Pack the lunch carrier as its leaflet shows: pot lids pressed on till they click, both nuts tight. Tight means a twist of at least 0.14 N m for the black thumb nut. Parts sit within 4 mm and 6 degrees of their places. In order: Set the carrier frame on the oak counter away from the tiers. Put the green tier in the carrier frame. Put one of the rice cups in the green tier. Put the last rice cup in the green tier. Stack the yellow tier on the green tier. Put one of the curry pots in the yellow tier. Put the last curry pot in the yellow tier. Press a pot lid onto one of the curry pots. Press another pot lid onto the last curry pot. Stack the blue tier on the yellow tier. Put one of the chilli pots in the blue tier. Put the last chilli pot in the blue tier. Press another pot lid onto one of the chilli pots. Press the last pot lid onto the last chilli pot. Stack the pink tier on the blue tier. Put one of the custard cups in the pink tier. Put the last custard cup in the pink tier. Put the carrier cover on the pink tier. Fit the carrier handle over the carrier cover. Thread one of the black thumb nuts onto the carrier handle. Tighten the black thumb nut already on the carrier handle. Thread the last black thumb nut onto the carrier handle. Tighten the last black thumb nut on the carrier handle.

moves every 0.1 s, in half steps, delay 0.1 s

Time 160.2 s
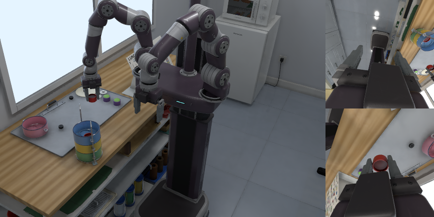C534 R419745626499600501407500463045e444624631 L494700529501600500414501551094e542610567

R540474383
R521488376
R504500374
R490508382
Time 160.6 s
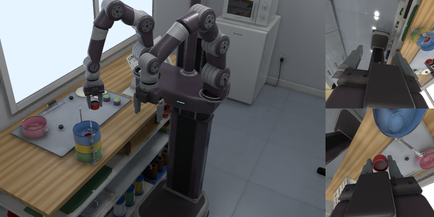C534 R425741601499600502407500463045e452621617 L495700529501600500414500551094e542610567

R479514396
R479514417
R484512436
R490508457
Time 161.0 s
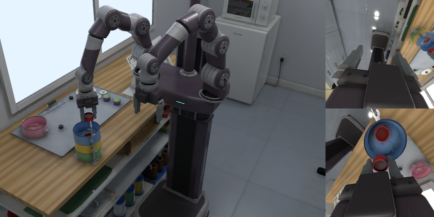C534 R421744581500600501407501463045e449626605 L494700528501600500414500551094e542610567

R495504474
R499500488
hold
hold
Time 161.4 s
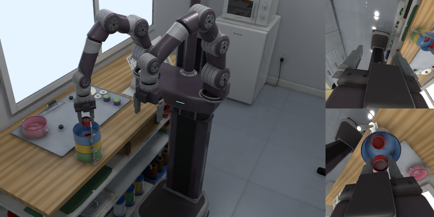C534 R419745576500600500407500463045e448629601 L494700529501600500414500551094e542610567

hold
hold
hold
R503498503
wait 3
R490508509
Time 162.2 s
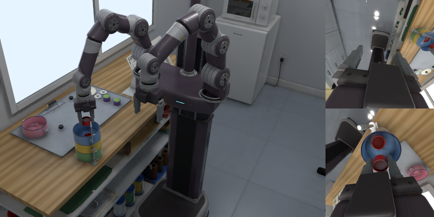C534 R419745576500600500407500463045e448629601 L494700529501600500414500551094e542610567

R479518514
R483534513
R491544507
R499548502
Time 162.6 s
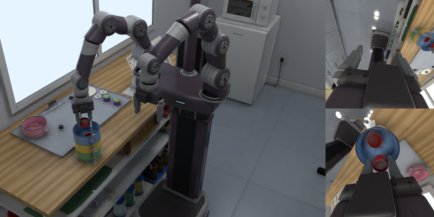C534 R416750578500600500407501463045e444632601 L494700529501600500414500551094e542610567

R502544501
R504534501
R504524501
R502514501
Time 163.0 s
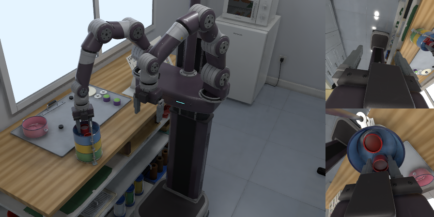C534 R416760578500600500407500463045e440639598 L494700529501600500414500551094e542610567

R502510501
hold
hold
hold
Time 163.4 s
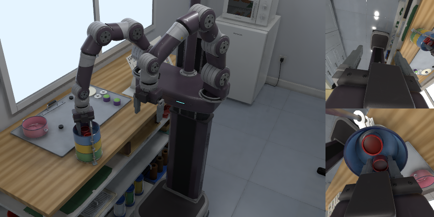C534 R416762578500600500407500463045e440641597 L494700529501600500414500551094e542610567

R502500501500502500515
R502500501500502500507
hold
hold
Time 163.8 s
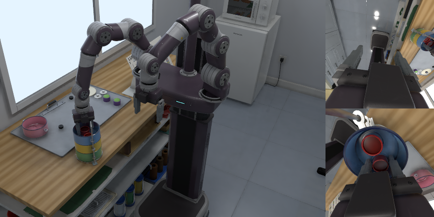C534 R416762578500600500407500463052e440642597 L494700529501600500414500551094e542610567

R502486501
R502466501
R502446499
R502432501
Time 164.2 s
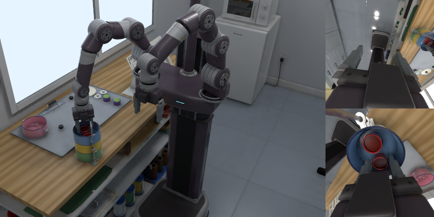C534 R416758578500600500407500464052e441639598 L494700529501600500414500551094e542610567

R515432500
R535446500499502498500
R561466512499508498500
R592488532500512500500
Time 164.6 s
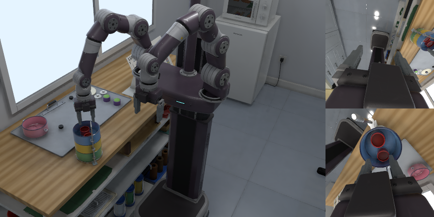C534 R420746578500600500406500465052e447629602 L494700529501600500414500551094e542610567

R585506566500516500500
R544518600500518500500
R506524619501518498500
R486528627501516498500
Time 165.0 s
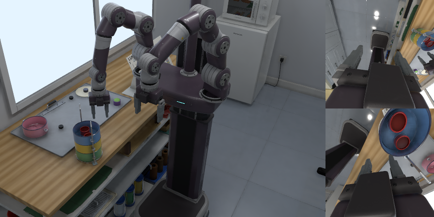C534 R433747593499600499403499476052e454624608 L495700529501600501414500551094e542610567

R475530627502514499500
R475530625502514501500
R477528625502516501500
R477528627502516501500
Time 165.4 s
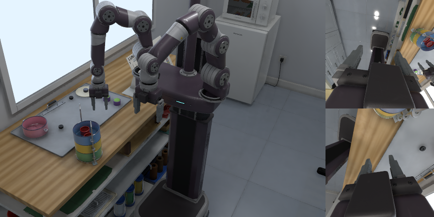C534 R428754620500600499401500487052e445627622 L494700529501600500414500551094e542610567

R475528627502516501500e472528593 Le500498500
R476530629502516501500
R475528627502516501500
R475528627502514501500
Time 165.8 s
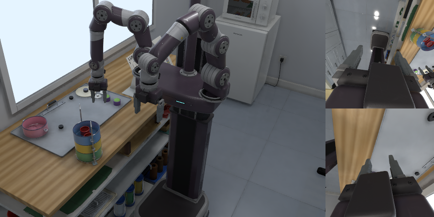C534 R423760646500600499400500499052e438633642 L494700529501600500414500551094e542610567

R475528627502514501500
R477528627502516501500
R477528627504516501500
R475528627504514499500
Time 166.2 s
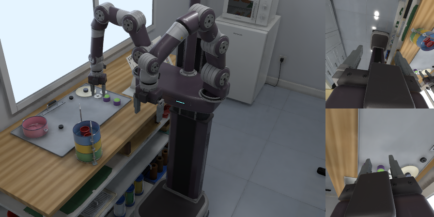C534 R418766673500600498401500510052e437641661 L494700529501600500414500551094e542610567

R476528623502514499500
R476526615502514501500
R480522599502512501500
R485516579502510501500
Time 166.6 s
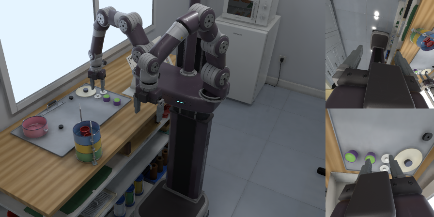C534 R413772697500600499402500520052e436651677 L494700529501600500414500551094e542610567

R491512557504508501500
R494508537
R497502519502502499500
hold
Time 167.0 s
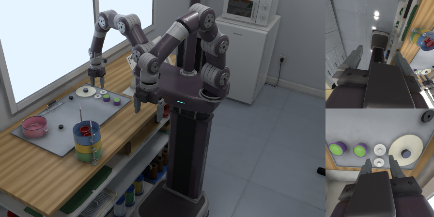C534 R411775708500600500403500525052e437657683 L494700529501600500414500551094e542610567

hold
R502500499
hold
R502506499501500502480
R501520498
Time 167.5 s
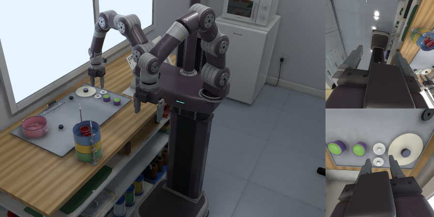C534 R411775709500600500403500525052e437658684 L494700529501600500414500551094e542610567

R501536498
R501548498
R501550498
R501544498
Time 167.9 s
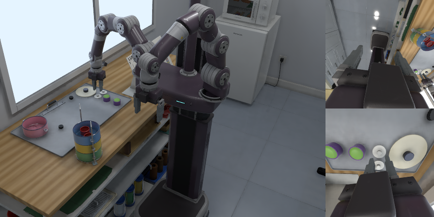C534 R411782709500600500403500525032e435664685 L494700529501600500414500551094e542610567

R502532499
R502520499
R502510499
hold
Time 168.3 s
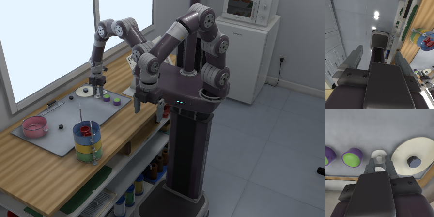C534 R411790708500600500403500525032e434671686 L494700529501600500414500551094e542610567

hold
hold
R502498499500500500468
hold
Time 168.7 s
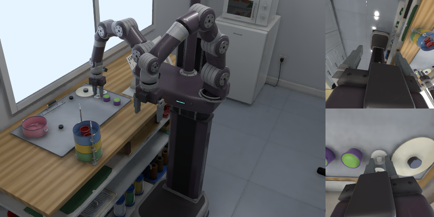C534 R411791708500600500403500525032e434671686 L494700529501600500414500551094e542610567

hold
hold
R500488500
R502468499
R501444498
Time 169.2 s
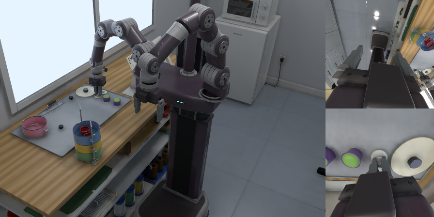C534 R411790709500600500403500525015e434670686 L494700529501600500414500551094e542610567

R503424495
R505418474499496498500
R508424440499490498500
R510438410499484498500
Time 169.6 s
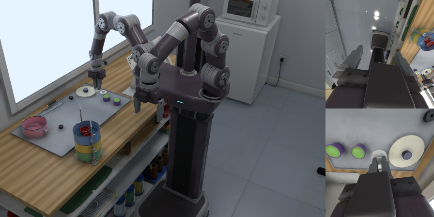C534 R411776706499600501403499524015e436657682 L495700529501600500414501551094e542610567

R512450389498482499500
R514456380498480499500
R514460380498480499500
R514460380498480499500
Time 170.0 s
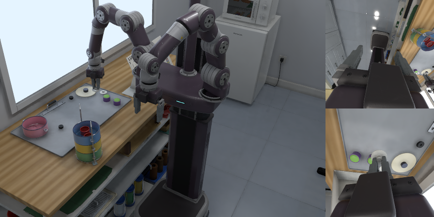C534 R413764685500600501401500511015e437643668 L494700529501600500414501551094e542610567

R514460380498480499500
R516458377498480499500
R514458378498480501500
R514458378496480501500
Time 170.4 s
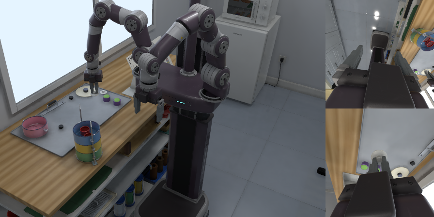C534 R415756660500600502400500497015e438633651 L494700529501600500414501551094e542610567

R516460379496480499500
R514462380498480499500
R514462378498480499500
R516466377495478497500
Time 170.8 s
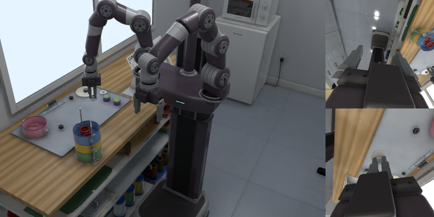C534 R417748634499600502402499482015e444625634 L494700529501600500414501551094e542610567

R515474375495478497500
R514486373498480499500
R514496373498480499500
R514506378496480499500
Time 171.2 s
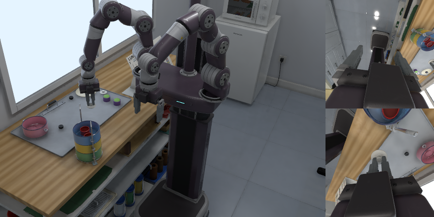C534 R419742608499600502406500467014e449623619 L494700529501600500414501551094e542610567

R512512389496482499500
R513516405496484499500
R511514426498488499500
R508510446498492501500
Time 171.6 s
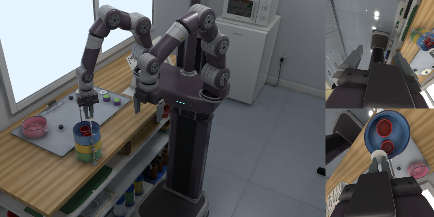C534 R421745584500600501411500455014e449627606 L494700528501600500414500551094e542610567

R505506465498494501500
R505502482
hold
hold
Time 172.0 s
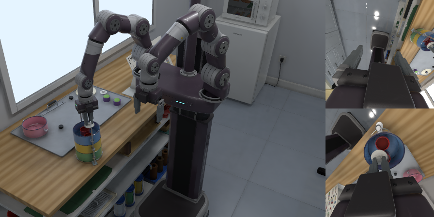C534 R422747576500600500413500451014e449630601 L494700529501600500414500551094e542610567

hold
R500500485
R500502471
R500516469
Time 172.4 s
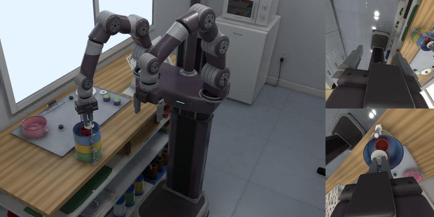C534 R421747574500600501413500451014e449630600 L494700529501600500414500551094e542610567

R501532475
R501536487
R501532496
R502524501
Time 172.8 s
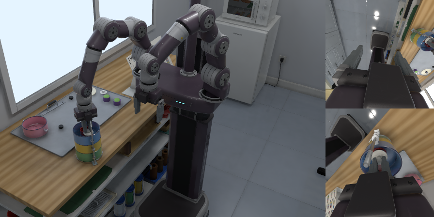C534 R421754569500600501413500451014e447636595 L494700528501600500414500551094e542610567

R503518503
R502512501
R502508499
R502506501
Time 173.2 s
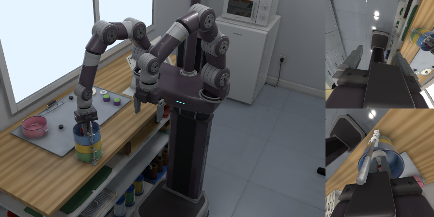C534 R421757569500600500413500451014e446639594 L494700529501600500414500551094e542610567

R502504501
R502502501
R502500501
R502498501
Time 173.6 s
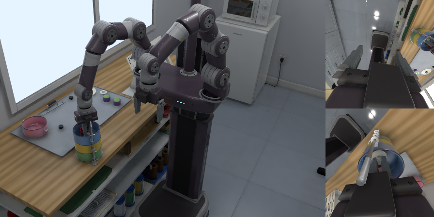C534 R421757569500600500413500451015e445639593 L494700529501600500414500551094e542610567

hold
hold
R502498501500500500518
hold
hold
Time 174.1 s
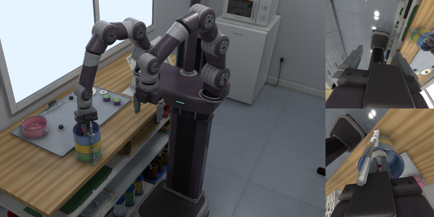C534 R421757569500600500413500451019e446639594 L494700529501600500414500551094e542610567

hold
R502488501
R502468501
R499452513
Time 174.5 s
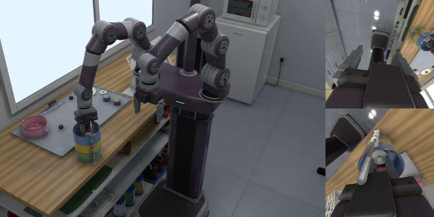C534 R421757569500600500413500451032e446638594 L494700529501600500414500551094e542610567

R495452533
R491438542
R494412537
R498390536
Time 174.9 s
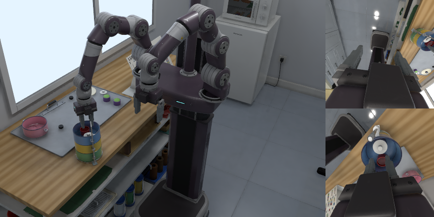C534 R420746574500600500413500451032e449630601 L494700529501600500414500551094e542610567

R503384541499502498500
R501408562
R500458596502502499500
R500506618
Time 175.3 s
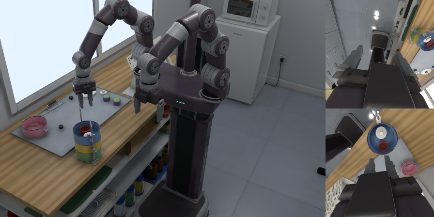C534 R419724584500600499413499452032e458616614 L495700529501600501414500551094e542610567

R499534623502502499500
R497546621
R499548623502502501500
R501550622
